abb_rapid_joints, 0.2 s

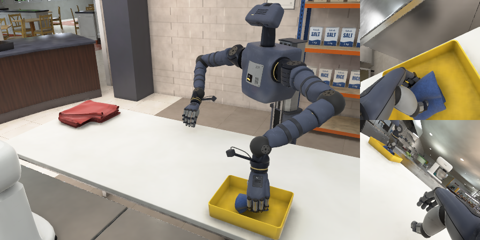R joints 40 73 -82 127 -17 -13 75, 411 -146 56, 31 35 -88, 60 65 47, 38, tips 15 20 124, 21 73 126, 4 73 125, -13 74 122, -28 76 109. L joints 82 74 -103 79 78 -63 62, 495 542 48, -24 -30 -92, -56 -73 38, 32, tips 15 -23 124, 21 -70 126, 4 -70 125, -13 -70 122, -28 -72 110. Torso joints 692. Base. Camera 1066 1275 783, -34 -85 -41, -92 39 -4
T_ROB_R: MoveAbsJ [40.1,72.6,-82.1,127.5,-17.2,-12.6,75.2], vmax, fine, tool0;
T_ROB_R: g_MoveTo 38.3;
T_ROB_R: Set_thumb [15.0,20.2,124.5];
T_ROB_R: Set_index [20.8,73.4,125.6];
T_ROB_R: Set_middle [4.2,73.5,125.2];
T_ROB_R: Set_ring [-12.6,73.7,121.8];
T_ROB_R: Set_little [-27.8,76.3,109.5];
T_ROB_L: MoveAbsJ [82.5,74.1,-102.8,78.7,78.3,-62.7,62.4], vmax, fine, tool0;
T_ROB_L: g_MoveTo 32.0;
T_ROB_L: Set_thumb [15.2,-23.0,124.2];
T_ROB_L: Set_index [21.3,-70.1,125.6];
T_ROB_L: Set_middle [3.6,-69.9,125.4];
T_ROB_L: Set_ring [-12.6,-70.4,121.8];
T_ROB_L: Set_little [-28.0,-72.0,109.6];
Set_torso [692.2];
Set_base [0.0,0.0,0.0];

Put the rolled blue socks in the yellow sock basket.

T_ROB_R: MoveAbsJ [40.2,72.6,-82.1,127.4,-17.1,-12.6,75.2], vmax, fine, tool0;
T_ROB_R: g_MoveTo 38.2;
T_ROB_R: Set_thumb [15.1,20.6,124.7];
T_ROB_R: Set_index [20.8,73.5,125.5];
T_ROB_R: Set_middle [4.3,73.5,125.1];
T_ROB_R: Set_little [-27.8,76.0,109.4];
T_ROB_L: MoveAbsJ [82.5,74.9,-103.1,81.2,72.9,-61.0,66.4], vmax, fine, tool0;
T_ROB_L: g_MoveTo 30.9;
T_ROB_L: Set_thumb [15.3,-23.8,124.6];
T_ROB_L: Set_index [21.3,-69.9,125.6];
T_ROB_L: Set_ring [-12.6,-70.6,121.8];
T_ROB_L: Set_little [-28.0,-72.2,109.6];
